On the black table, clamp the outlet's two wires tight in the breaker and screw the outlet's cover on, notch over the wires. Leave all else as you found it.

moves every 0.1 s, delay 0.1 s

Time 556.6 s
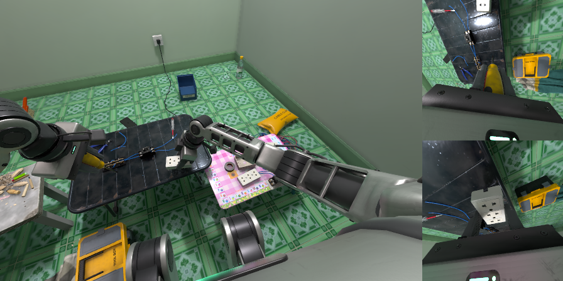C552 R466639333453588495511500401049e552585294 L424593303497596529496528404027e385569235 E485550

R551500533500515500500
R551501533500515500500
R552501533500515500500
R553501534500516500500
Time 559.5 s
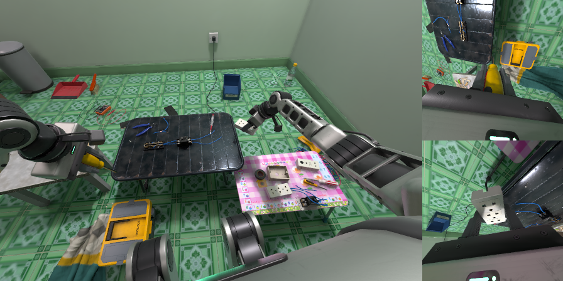C550 R539635381462588528441500419049e580574295 L424592301497596529498528404027e386567236 E485550

B500500578
B500500579
B500500579
B500500579
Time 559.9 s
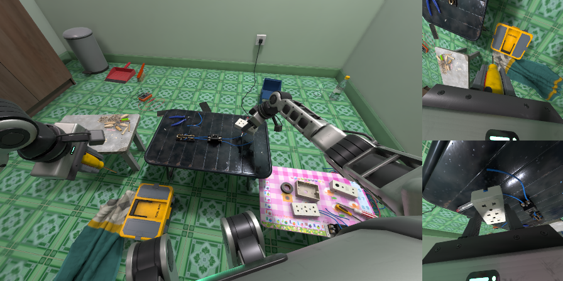C551 R540635383462588528441500419049e578574298 L424591304497596529497529404027e385567235 E485550

B500500578
B500500575
B500500571
B500500566
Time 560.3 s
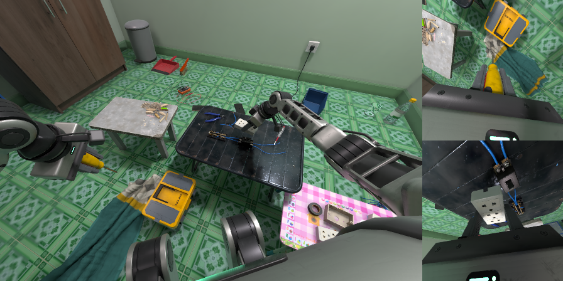C550 R536636386462588527442500418049e578575300 L421593305497596529498529404027e384568239 E485550

B500500561
B500500555
B500500548
B500500540
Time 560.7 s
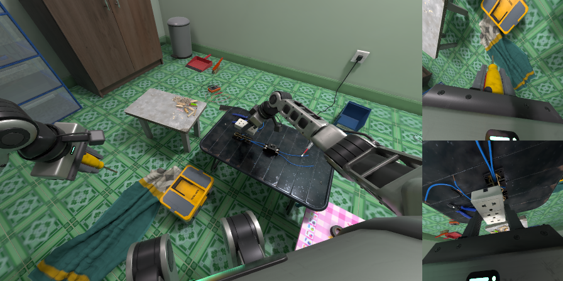C550 R539631386462588527442500419049e581570301 L424587305497596529498529404027e387563238 E485550

R501500500 L501499501 B500500532
B500500524
R501500500 B500500515
R502500500
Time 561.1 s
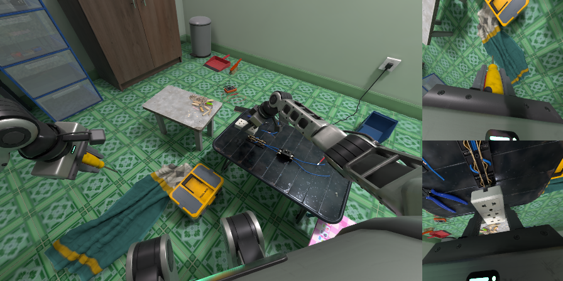C550 R541635386462588528441500420049e580574302 L425591308497596529496528404027e386567241 E485550

hold
hold
hold
hold
R500504501
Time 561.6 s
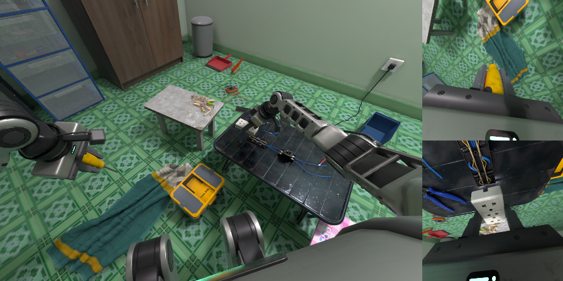C550 R542635386462588528440500420049e580574302 L425591309497596529496528404027e386567241 E485550

R501509501
R501510501
R500508502
R500504502
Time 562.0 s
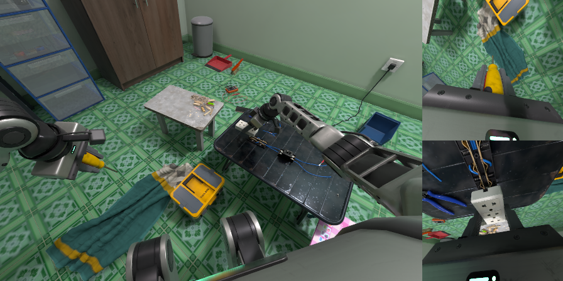C550 R543638386462588528440500420049e578574302 L425591309497596529496528404027e386567241 E485550

hold
hold
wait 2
R510501492
R520503485
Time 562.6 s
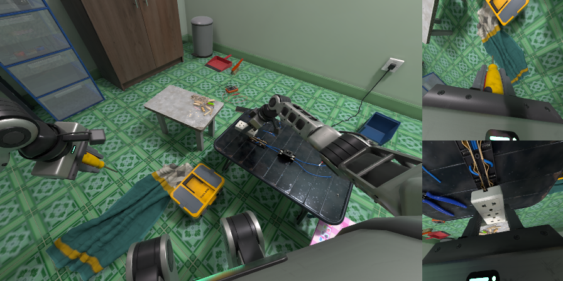C550 R543639387462588528440500420049e577574302 L425591309497596529496528404027e386567241 E485550

R528504479
R529505477
R521510484
R510514492
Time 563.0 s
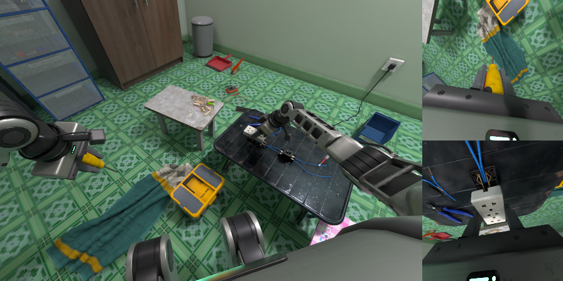C550 R554641378463588528440500420049e588576294 L425591309497596529496528404027e386567241 E485550

R504510497
hold
hold
hold
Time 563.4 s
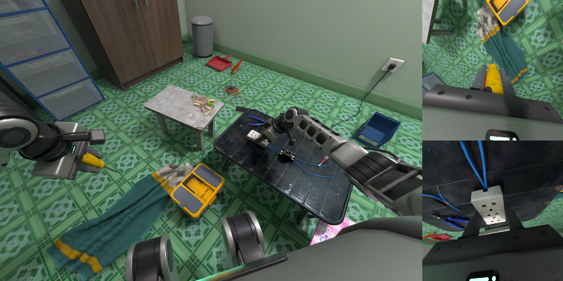C550 R557645376462588528440500420049e589577292 L425591309497596529496528404027e386567241 E485550

R499502501
R499504501
R500506500
R500506500
R499505500
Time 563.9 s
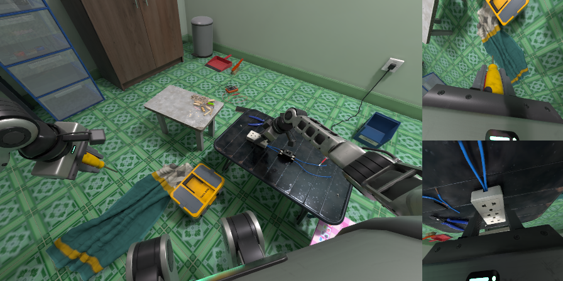C550 R556646376462588528440500420049e588577293 L425591309497596529496528404027e386567241 E485550

R499505500
R500507500
R500509499
R500511497
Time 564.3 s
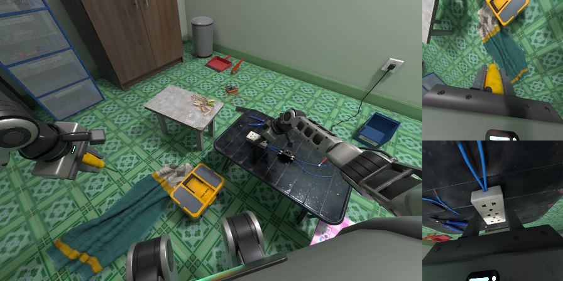C550 R556647377463589528440500420049e587578293 L425591309497596529496529404027e386567241 E485550

R500511496
hold
hold
R500501500500500500500
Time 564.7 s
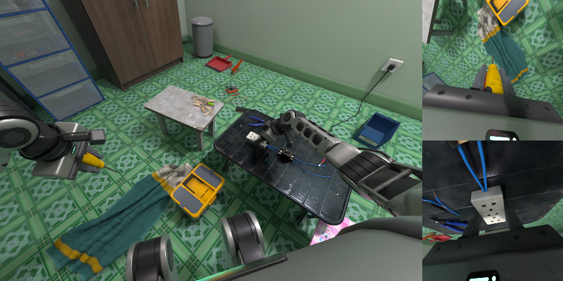C550 R556648377462588529440500420049e587578293 L425591309497596529496529404027e386567241 E485550

hold
hold
hold
R500500500
hold
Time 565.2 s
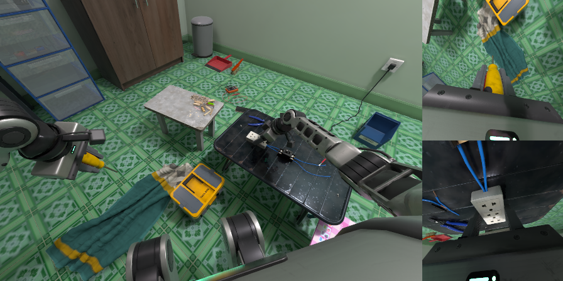C550 R556648377462588529440500420049e587578293 L425591309497596529496528404027e386567241 E485550

hold
hold
R500500500500500500513
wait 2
R501496499
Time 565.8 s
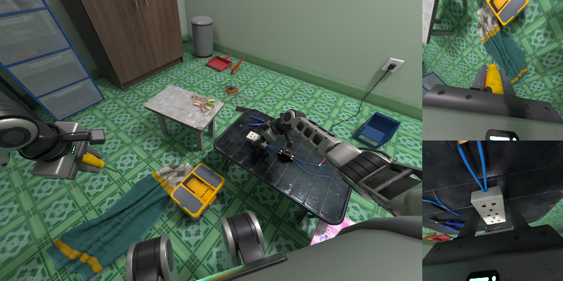C550 R556648377462588528440500420062e587578293 L425591309497596529496528404027e386567241 E485550

R502491496
R507484488501499499500
R513479478502497497500
R522483466503494496500
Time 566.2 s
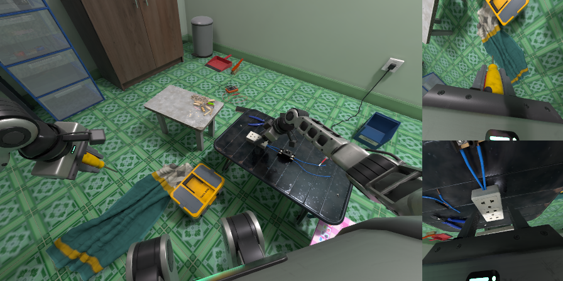C550 R558644374463588529440501420062e591577290 L425591309497596529496528404027e386567241 E485550

R529492454504491495500
R532498447505490494500
R533500446506489493500
R533500448505489493500e539451469
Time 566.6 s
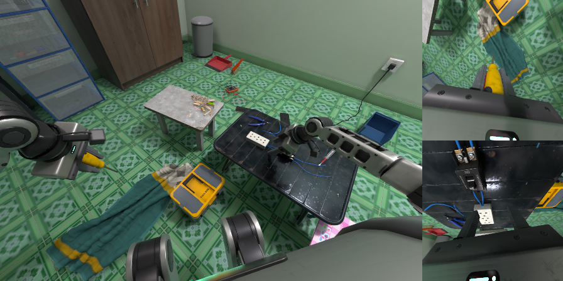C550 R568639358466589530449509415062e610570273 L425591309497596529496528404027e386567241 E485550

R531500449505490493500e534433488
R527500454504491494500e523429504
R521500464503493496500
R518500473502495497500
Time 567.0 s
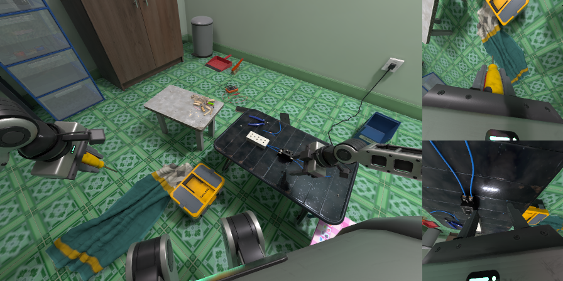C550 R583639333471590533466523409062e625543267 L425591309497596529496528404027e386567241 E485550

R516500475502495496500
R514499477502495497500
R511499481501496498500
R509499485501498498500
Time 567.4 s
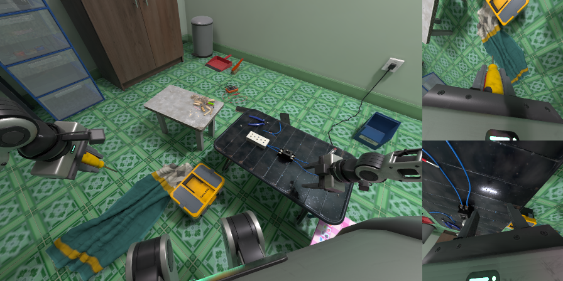C550 R590639322473590534475527407062e625526273 L425591309497596529496528404027e386567241 E485550

R508500486502498498500
R508501485502497498500
R508501485501498498500
R509500485501498498500
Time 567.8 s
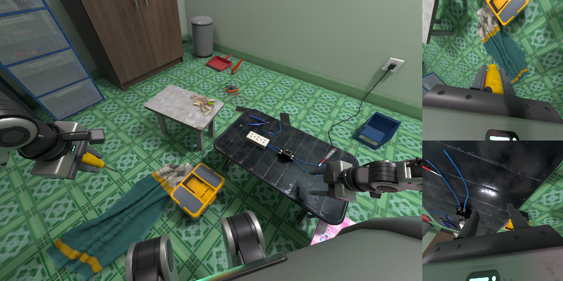C550 R594638315474590534480530407062e626524269 L425591309497596529496528404027e386567241 E485550

R509500485501497498500
R511500482501496497497
R515501475501495497500
R517500470501494497500
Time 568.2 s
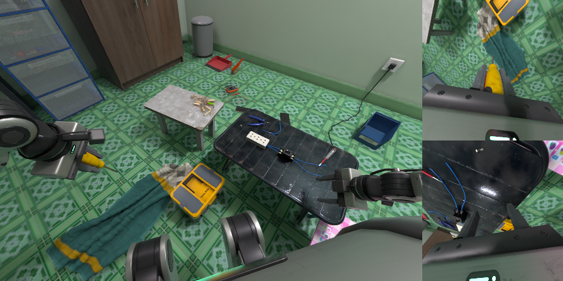C550 R598638309475591535485532406059e627523263 L425591309497596529496528404027e386567241 E485550

R519500467500494496495
R524501459499492495500e501493472
R530501450498489494494e500491466
R532500445496487493500e498489467
